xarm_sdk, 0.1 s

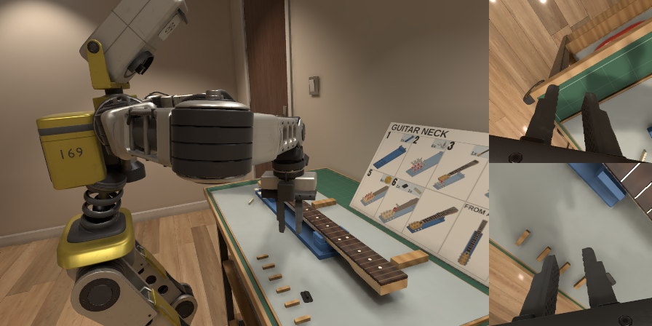R 340 -323 103, -1 -1 -100, 74 -67 0, 25. L 438 346 164, 0 0 -100, 60 -80 0, 25. Base. Camera 39 -797 402, 38 89 -26, 91 -41 -8
right.set_servo_cartesian([340.4, -323.1, 103.3, -179.9, 0.7, 47.9])
right.set_gripper_position(194)
left.set_servo_cartesian([437.5, 345.9, 164.1, -179.9, -0.3, 36.9])
left.set_gripper_position(192)
base.move(0.0, 0.0, 0.0)

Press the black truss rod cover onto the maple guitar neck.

right.set_servo_cartesian([323.0, -370.7, 99.8, -179.9, 0.7, 61.6])
left.set_servo_cartesian([437.7, 346.0, 163.9, -179.9, -0.4, 36.9])
base.move(0.0, -0.1, 0.0)
